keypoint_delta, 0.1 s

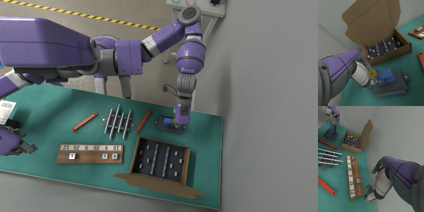R -428 560 46, 0 100 0, 77 0 -64, 27, tips 17 18 107, 16 76 108, 6 44 74, -10 40 66. L 132 682 158, 0 100 0, -8 0 100, 13, tips 16 -28 124, 16 -66 125, 6 -45 62, -10 -43 56. Base. Camera 801, 6 94 32, 100 -7 0

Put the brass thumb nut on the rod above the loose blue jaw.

R500500500t499500501i500500500m500500500r500500500 L500503500504500488496500513t502482494i502517495m500500500r500500500 B500500500
